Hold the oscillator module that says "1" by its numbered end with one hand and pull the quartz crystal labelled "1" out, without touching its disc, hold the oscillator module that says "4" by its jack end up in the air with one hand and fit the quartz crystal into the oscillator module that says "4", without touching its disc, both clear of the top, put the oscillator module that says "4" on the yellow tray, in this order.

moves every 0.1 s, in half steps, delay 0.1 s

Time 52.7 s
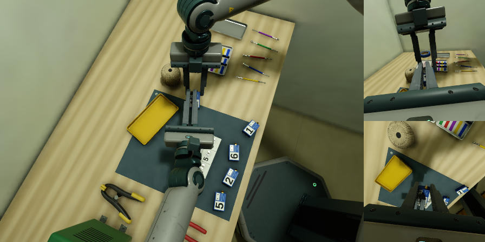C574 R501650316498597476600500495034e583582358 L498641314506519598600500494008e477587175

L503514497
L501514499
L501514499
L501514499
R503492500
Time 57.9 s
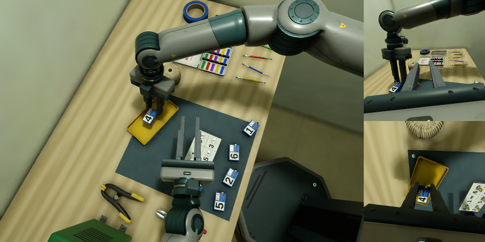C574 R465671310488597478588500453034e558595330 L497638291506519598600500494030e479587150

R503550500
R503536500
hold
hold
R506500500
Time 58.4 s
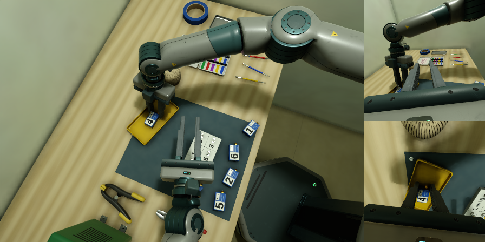C574 R464680310488597478588500452034e557601329 L497638291506519598600500494030e479587150

hold
hold
hold
R504500501499500499510
hold
hold
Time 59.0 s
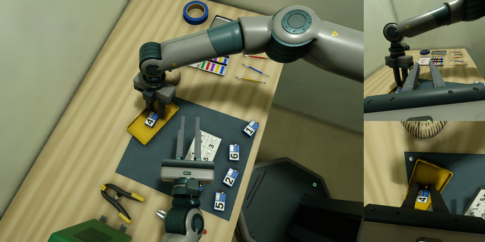C574 R464680310488597478588500452036e557601329 L497638291506519598600500494030e479587150

R504496498
R504486498
R503472500
R503450500
R503426500
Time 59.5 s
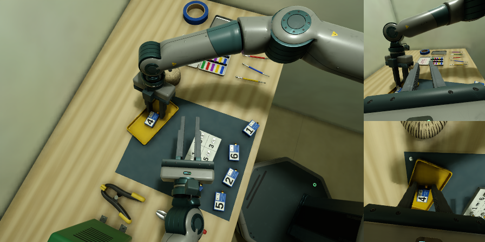C574 R464680310488597477588500452044e557601329 L497638291506519598600500494030e479587150

R504404498
R504388501
R506390500
R504404501
R503430500
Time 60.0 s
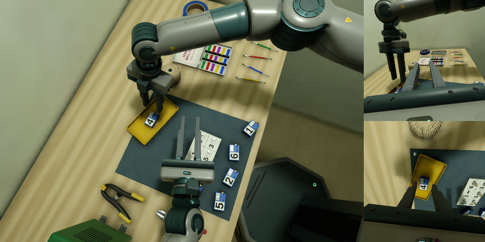C574 R464662310488597478588500452044e558590331 L497638291506519598600500494030e479587150

R503460500500500500500
hold
hold
hold
hold
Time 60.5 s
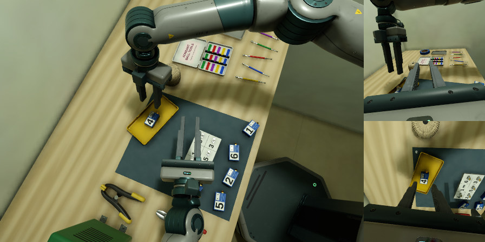C574 R464653310488597478588500452044e558586330 L497638291506519598600500494030e479587150

hold
hold
hold
hold
hold
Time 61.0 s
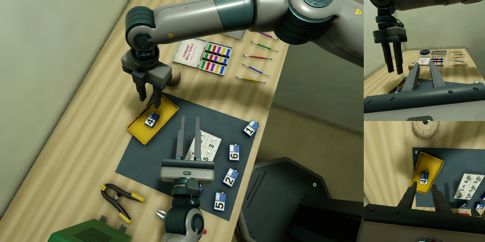C574 R464653310488597478588500452044e558586330 L497638291506519598600500494030e479587150

hold
hold
hold
hold
hold
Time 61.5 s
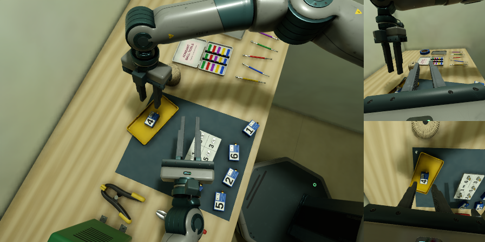C574 R464653310488597478588500452044e558586330 L497638291506519598600500494030e479587150

done
